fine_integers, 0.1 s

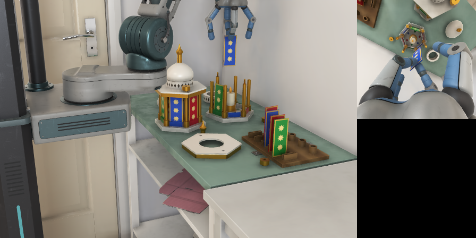R 595 180 1043, -1 -1 -100, 22 98 -1, 0, tips 0 -10 157, 64 0 158, 0 8 157, -64 0 157. Base. Camera -173 -1286 1304, 34 88 -33, 93 -37 -1
59491,17970,104299,-3456,-31130,105,0,0,-969,15749,6419,0,15760,0,817,15692,-6376,0,15746,0,0,0

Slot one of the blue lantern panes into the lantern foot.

59847,20497,102086,-3452,-31170,30,7,0,-463,15506,6446,0,15758,0,141,15321,-6335,0,15750,11,0,-3
